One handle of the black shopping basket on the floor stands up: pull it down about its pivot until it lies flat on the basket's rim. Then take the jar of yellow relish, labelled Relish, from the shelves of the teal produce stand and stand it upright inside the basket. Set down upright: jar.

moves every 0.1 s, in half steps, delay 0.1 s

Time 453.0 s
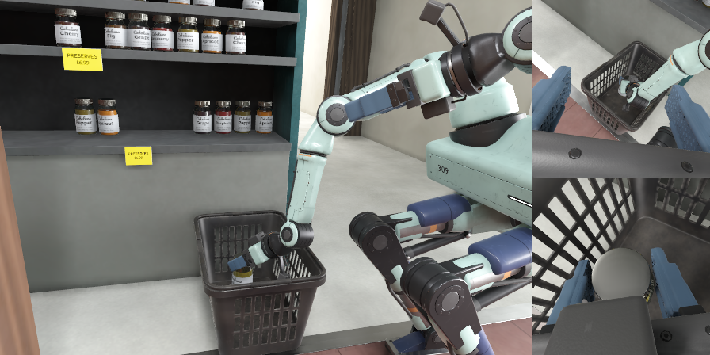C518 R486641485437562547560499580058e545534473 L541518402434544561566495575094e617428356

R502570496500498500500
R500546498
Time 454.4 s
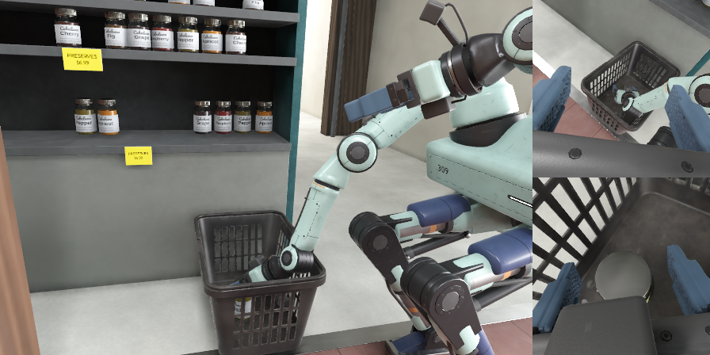C518 R487654483437562545558500581088e556552469 L541518402434544561566495575094e617428356

R500402502
R498386502e437374529
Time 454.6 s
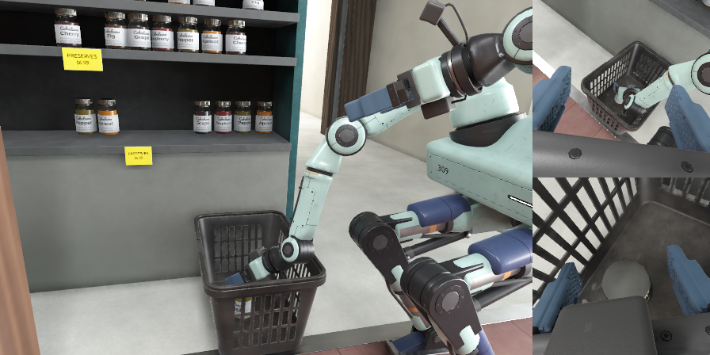C518 R487646483436563545558500581088e549543471 L541518402434544561566495575094e617428356

R498382502e449376528
R500380500e461380525
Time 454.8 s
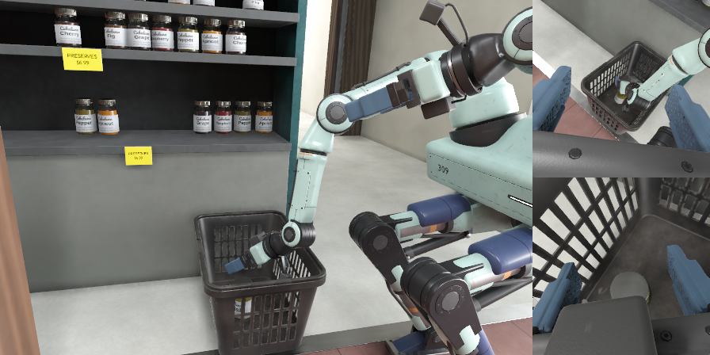C518 R487635483436563545558500581088e543530474 L541518402434544561566495575094e617428356

R500378500
R500378500
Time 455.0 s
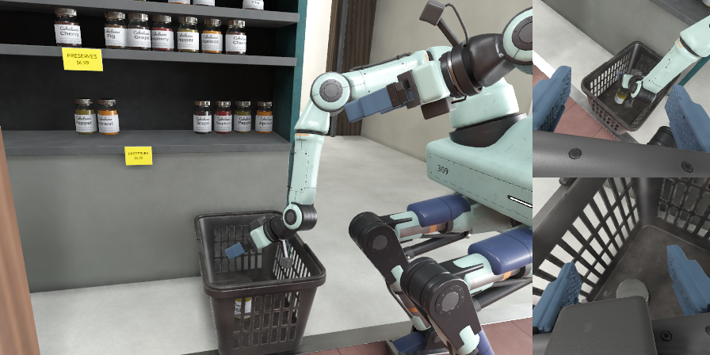C518 R487623483436563545558500581088e539519476 L541518402434544561566495575094e617428356

R498382500
R498414500
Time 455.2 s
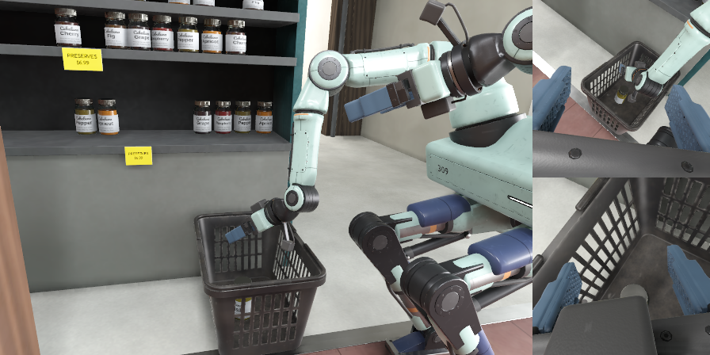C518 R487612483436563545558500581088e537507478 L541518402434544561566495575094e617428356

R498458500
hold
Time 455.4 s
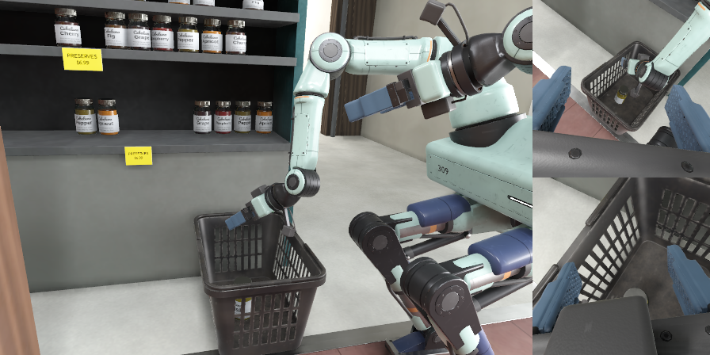C518 R487604483437563545558500581088e536498479 L541518402434544561566495575094e617428356

hold
R500500500
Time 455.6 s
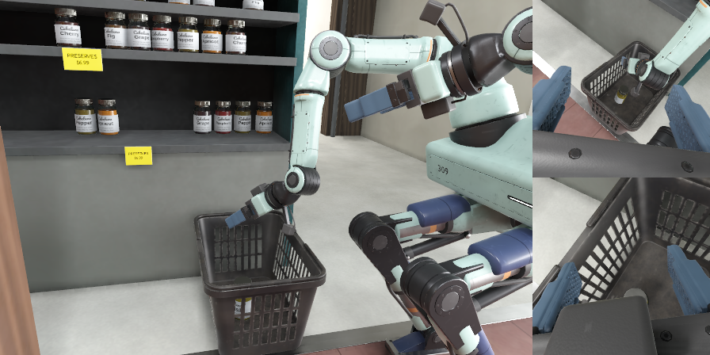C518 R487604483437563545558500581088e536496479 L541518402434544561566495575094e617428356

hold
hold
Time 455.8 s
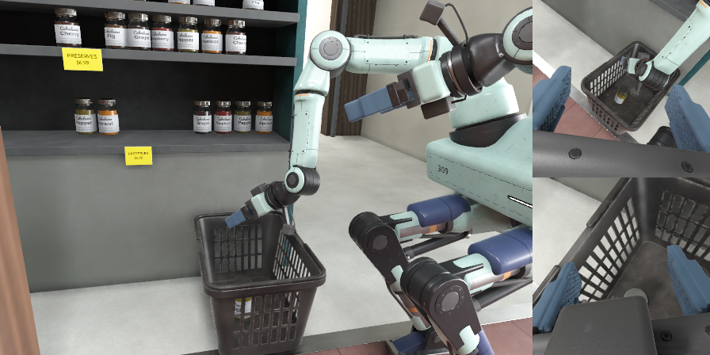C518 R487604483437563546558500581088e536496479 L541518402434544561566495575094e617428356

hold
hold
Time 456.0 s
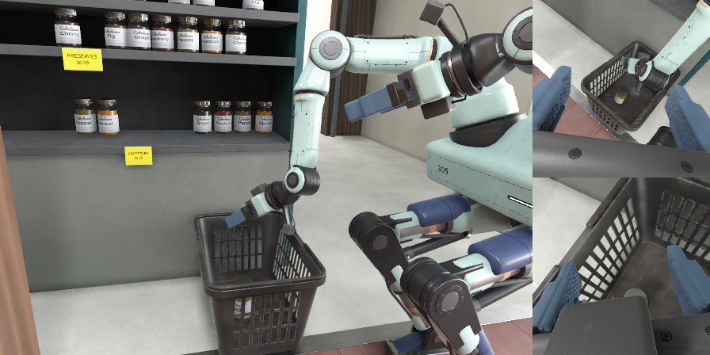C518 R487604483437563546558500581088e536496479 L541518402434544561566495575094e617428356

hold
hold
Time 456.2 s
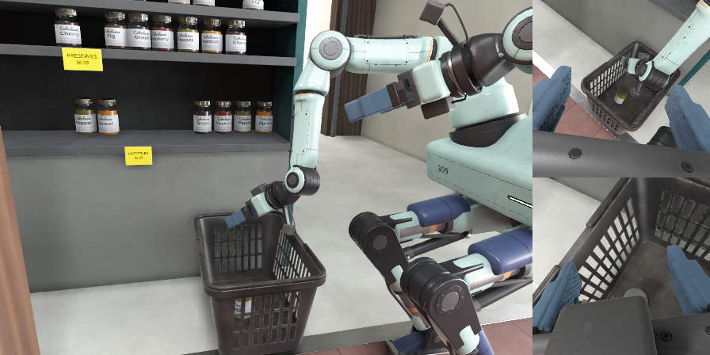C518 R487604483437563546558500581088e536496479 L541518402434544561566495575094e617428356

done
